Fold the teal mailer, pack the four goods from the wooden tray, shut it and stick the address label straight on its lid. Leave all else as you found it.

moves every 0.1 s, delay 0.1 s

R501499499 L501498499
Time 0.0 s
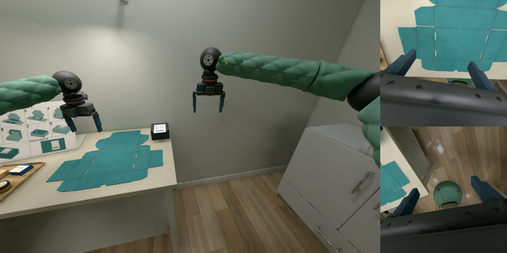C527 R520556395500600500600500501110e631520338 L378576384500600500600500502110e314541277 E499527

E510503
E534511
E567521
E599532
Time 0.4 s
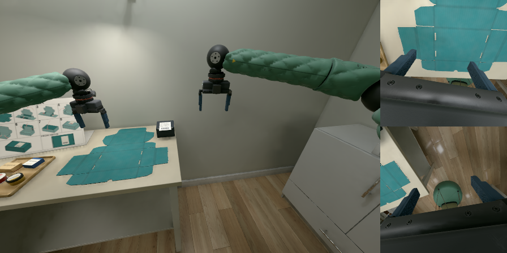C529 R532556393500600500600500494110e639519328 L390576393500600500600500494110e318540290 E503528

E621538
E627540
E616537
E591529
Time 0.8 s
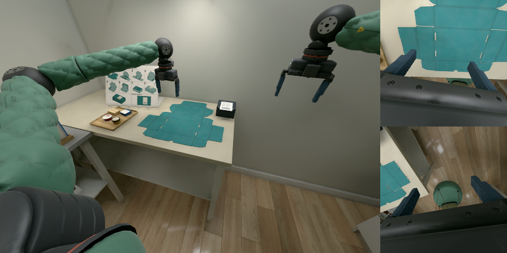C538 R607552359500600500585500448110e670516251 L481572426500600500585500448110e370537369 E532537

E555518
hold
hold
hold
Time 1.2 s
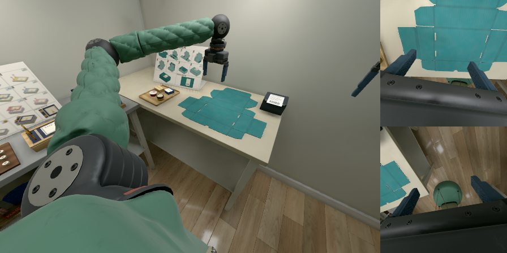C542 R636550329500600500570500428110e671514209 L530571425500600500570500428110e408535398 E546542

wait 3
R500498498
R500496498 L500496498
R500492498e500496506 L500491498e506493502
R500487499e500490506 L500486499e506487502
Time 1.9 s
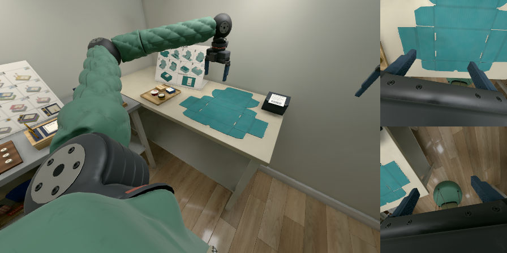C542 R636550328500600500569500428110e671514208 L531570425500600500570500428110e409535398 E546542

R499482498e500486506 L500482499e506483502
R499480498e500485506 L499480498e506483502
R500475499e500482506 L500475498e506480502
R500473499e499480506 L500472498e507478503
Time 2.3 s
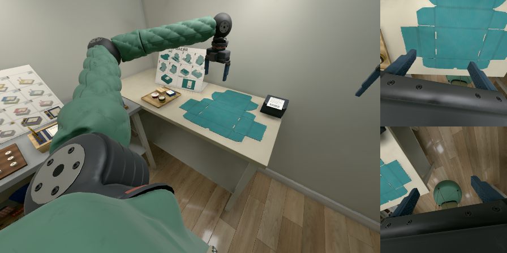C542 R636550328500600500569500428110e671514208 L531570425500600500569500428110e409535398 E546542

R500475498e500481506 L500474499e507478502
R500477498e500482506 L500476499e506479502
R500478498e500482506 L500478498e506480502
R500477499e500482506 L500477498e506479502
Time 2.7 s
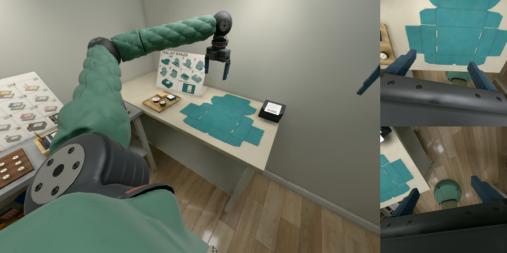C542 R636549328500600500569500428110e670513208 L531569425500600500570500428110e409534398 E546542

R500478498e500482506 L500478498e506479502
R500479498e500483506 L500478498e506480503
R500477498e500481506 L500476499e507479503
R500475499e500480507 L500475499e506477502
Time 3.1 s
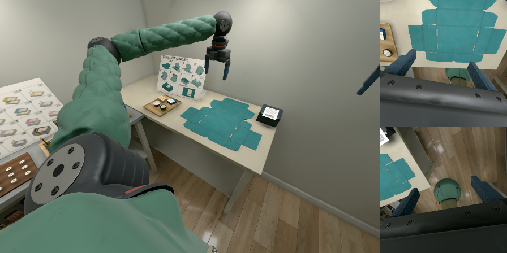C542 R636549328500600500569500428110e670513208 L531569424500600500569500428110e409534398 E546542

R500477498e500481506 L500477498e506477502
R499477498e500482506 L500477498e506478502
R500478498e500482506 L500477498e507480503
R500478498e500481507 L500477498e507479503
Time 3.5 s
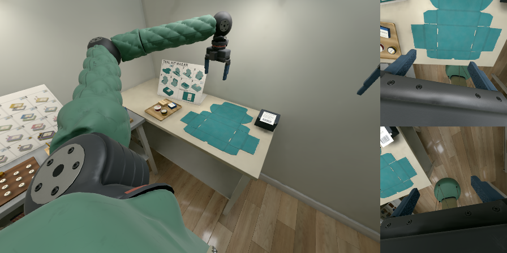C542 R636548328500600500569500428110e670513208 L531569424500600500569500428110e409534398 E546542

R500477498e500480506 L500476498e506477502
R500477498e500481507 L500476498e506478502
R500475498e499480507 L500474498e507477503
R500476498e499481507 L500476499e507478503
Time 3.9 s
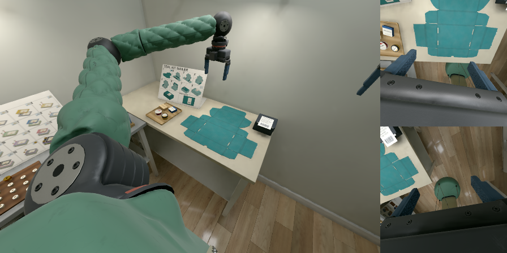C542 R636549328500600500569500428110e670514208 L531569424500600500569500428110e409535398 E546542

R499479499e500483507 L500479499e507480503
R500478499e500482507 L500478498e507480503
R500477498e500481507 L500476498e507478502
R500477498e500482506 L499476498e507478502
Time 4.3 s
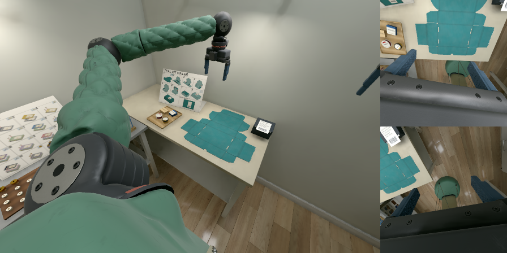C542 R636549328500600500569500428110e670513208 L531569424500600500570500428110e409535398 E546542

R500478498e500483507 L499477498e507479502
R500477498e500482507 L500477498e507479503
R499480498e500482507 L500480498e507479503
R499485498e500484506 L500484498e507480503
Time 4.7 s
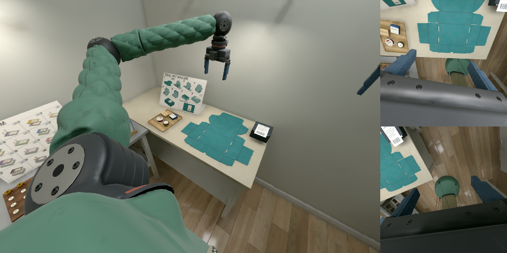C542 R636549328500600500569500428110e670512207 L531569424500600500569500428110e409533398 E546542

R500490498e500491507 L500488498e507486503
R500494498e500498507
L500497499
hold
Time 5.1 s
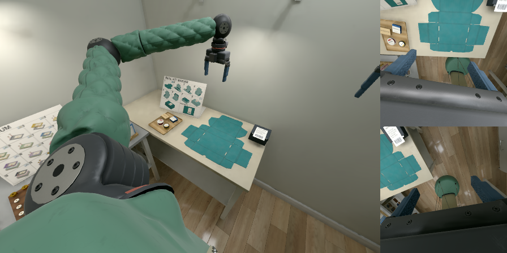C542 R636551328500600500569500428110e670514207 L531571424500600500569500428110e409535398 E546542

hold
hold
hold
B498503501
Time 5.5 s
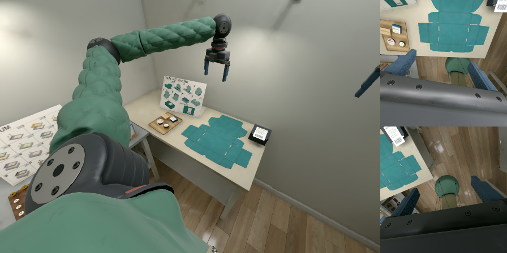C542 R636550328500600500569500428110e670514207 L531571424500600500569500428110e408535397 E546542

R500498498 B491509505
B483518510
B475528515
B468535518
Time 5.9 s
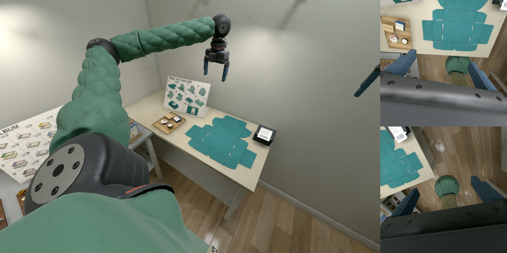C542 R634551328499600500569500428110e669514207 L530570424499600500569501428110e407535398 E546542

B461541522
B457545524
B456547525
B454549527
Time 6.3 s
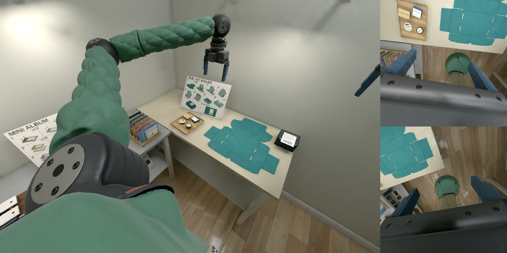C542 R635550328500600500569500428110e674513205 L530570424500600500570500428110e413535397 E546542

B456546526
B461541523
B465537521
B474528515
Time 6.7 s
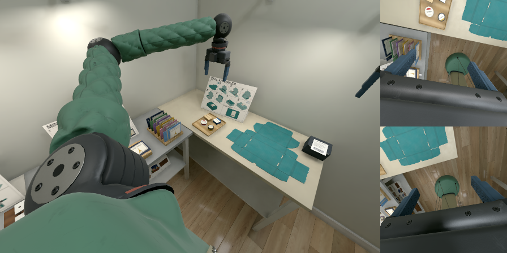C542 R636550328500600500569499428110e674514205 L532571424500600500569500428110e414535397 E546542

B481521512
B490511506
hold
hold
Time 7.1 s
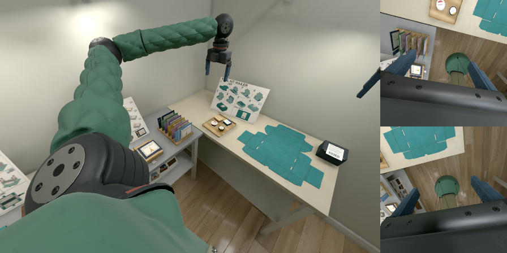C542 R638550328500600500569500428110e673515206 L533571424500600500569500428110e413534398 E546542

hold
hold
hold
hold
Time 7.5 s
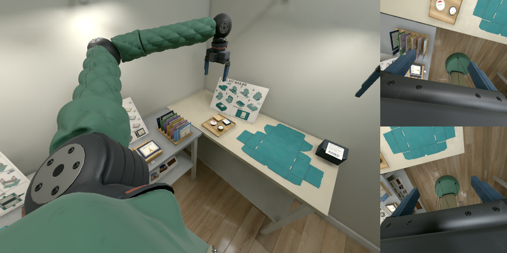C542 R635551328500600500569500428110e669514207 L531571424500600500570500428110e408535398 E546542

hold
hold
R502500498 L502498498
E490500
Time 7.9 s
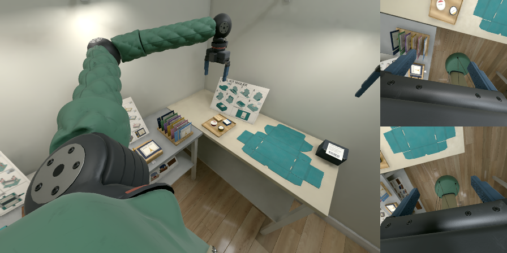C542 R636550328500600500569500428110e671514207 L531571424500600500570500428110e409535397 E546542

R499498498 L499498498 E466500
E432500
E401500
E379500
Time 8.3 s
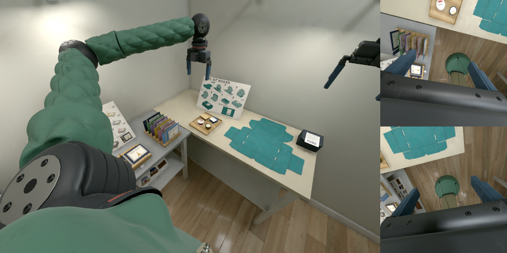C542 R617550349500600500580500440110e671514235 L499571427500600500580500440110e382535380 E537542

E373500
E385500
E413500
E448500
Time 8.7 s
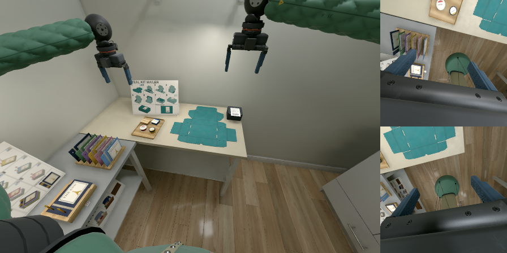C542 R543550392500600500599500487110e646514319 L402571401500600500599500487110e323535304 E507542

hold
hold
hold
hold
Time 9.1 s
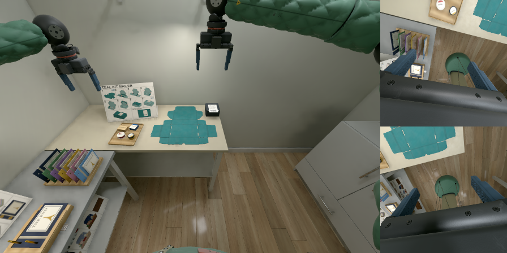C542 R522550396500600500600500500110e633514338 L380571388500600500600500500110e314535281 E500542

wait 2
L513513506
L525529514
L533540520
L535544523e518505538
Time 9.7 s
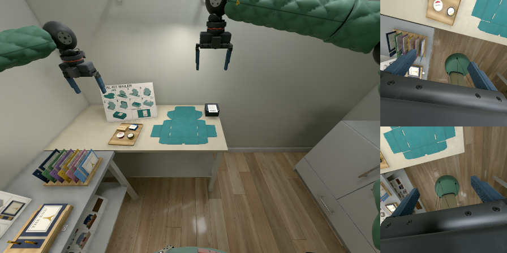C542 R522550396500600500600500500110e633514338 L385577391500600500600500500110e316536286 E500542

L537546523e520505539
L538546522e523508542
L538545522e525513543
L536544522e527514543
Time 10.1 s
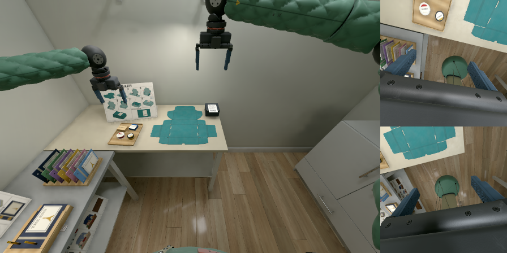C543 R522550396500600500600500500110e633514337 L400597401500600499600500500110e324538299 E500542

L537546523e530515544
L537546524e531517542
L538547523e533519541
L538547523e536521542
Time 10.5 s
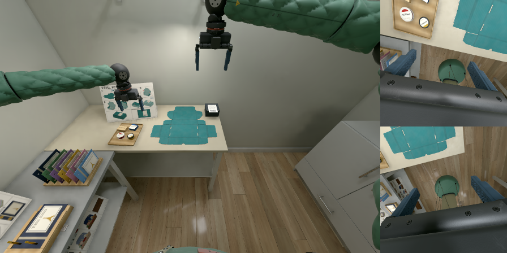C542 R522550396500600500600500500110e633514337 L415617411500600499600500500110e334543315 E500542

Re495502505 L537545523e538522540
L537544523e539523538
L533542520e538526534
L527531517
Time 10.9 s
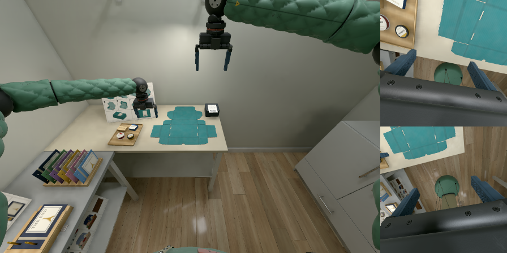C543 R521551396500600500600500500110e632514337 L430638421500600499600500500110e347551330 E500542

L516518509
hold
hold
L500498498501500500500
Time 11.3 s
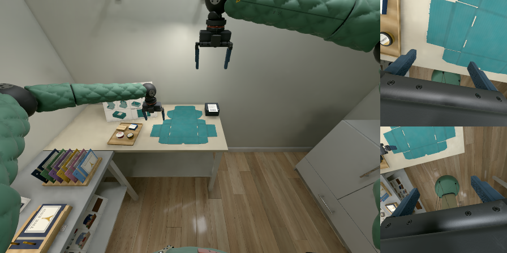C543 R521549395500600500600500500110e632513336 L438646426500600499600500500110e354555336 E500542

hold
hold
R500500499
R498501498499501502500
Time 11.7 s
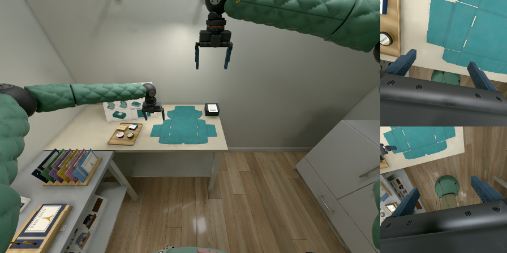C543 R521549396500600500600500500110e632513337 L438646426500600500600500500110e355555336 E500542

R494501496498503504500e496503505
R491503494497505506500e496503505
R487504493496507507500e497506505
R484506492494509509500e496510506
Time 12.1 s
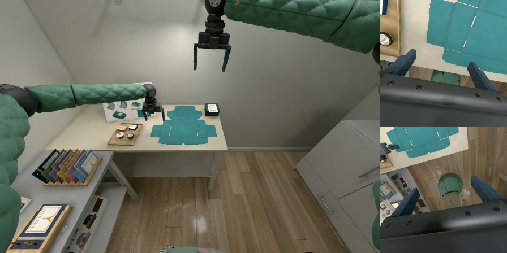C543 R519551395495600497600505496110e632514337 L438647426500600500600500500110e355555336 E500542

R480505492493511511500e496510506
R477505491491513513500e496510506
R473504489489515514500e496510506
R471502488486518515500e496513507
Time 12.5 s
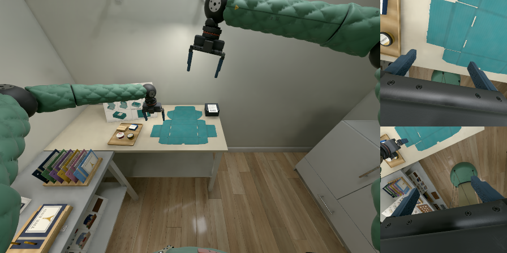C543 R510554392479597489596518479110e632516338 L438647426500600500600500500110e355556336 E500542

R468500489483520516500e495515508
R467497490481522517500e498515506
R466494492478525517500e498516506
R467490495475526517500e498516506
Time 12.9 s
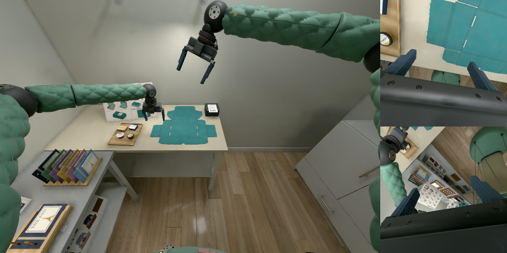C543 R496555388453585477580529447110e633519339 L438647426500600500600500500110e355555336 E500542

R467488499471528517500e497518507
R468485504468529516500e497518507
R470483510464530516500e495519508
R474481516461531516500e496519507
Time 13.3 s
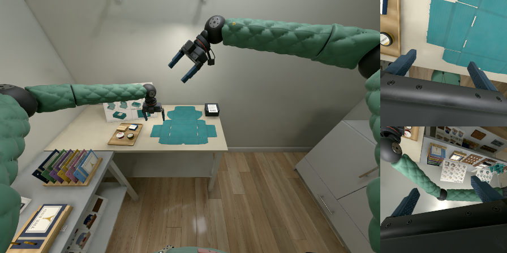C543 R482551388425560471545514412110e633524340 L438647426500600500600500500110e355555336 E500542

R479483523457532515500e498521506
R484485531454532515500e497523507
R490489538453531515500e497524507
R496496544450531515500e496523507
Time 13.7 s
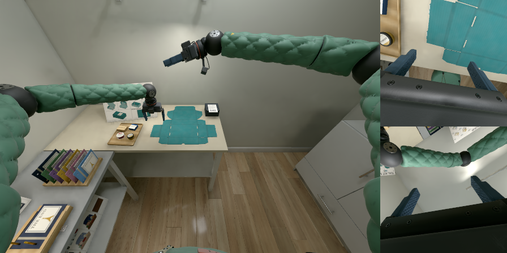C543 R472544397405527484504460408110e633529341 L438647426500600500600500500110e355555336 E500542

R502504548448531515500e498521505
R509513551447531515500
R515522552446531515500
R521532551446531516500
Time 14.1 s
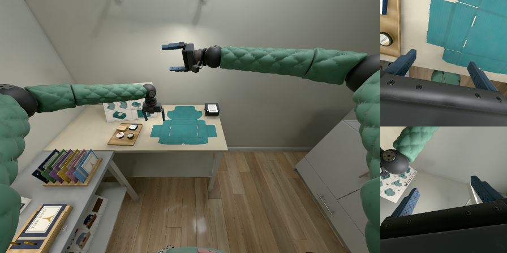C543 R472546418402506517488407465110e634535341 L438647426500600500600500500110e355555336 E500542

R525542547447531516500
R529551542448532515500
R532558535449532514500
R536566527449533514500e494515505
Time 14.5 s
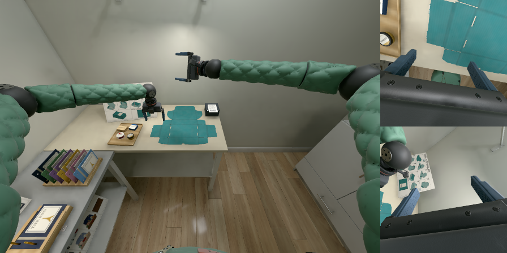C543 R481564438416513552512410542110e635543342 L438647426500600500600500500110e354555336 E500542

R537570517452533513500e495513504
R537570506455533511500e493511505
R537571498457533509500e493512505
R536567492460531506500e491510506 Le508503506
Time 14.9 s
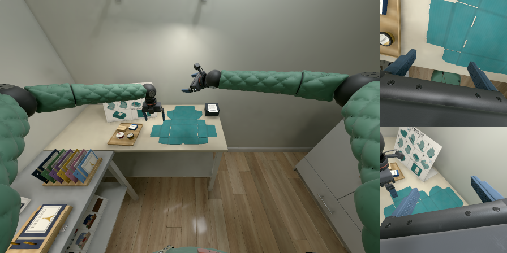C543 R496593447440544567555462574110e635549342 L438647426500600500600500500110e354555336 E500542

R534562488464529502500e489509508 L500498499
R534558486468527499500e487508509
R532549486472524496500
R531543485474521494500
